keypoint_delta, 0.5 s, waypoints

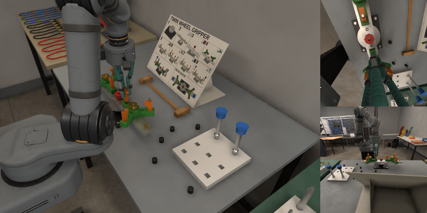R -133 528 746, 1 100 0, 44 -1 90, 15. Base. Camera 1523, 0 63 78, 100 0 0

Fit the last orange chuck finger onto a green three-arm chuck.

R501503498503500509493500496 B500500500
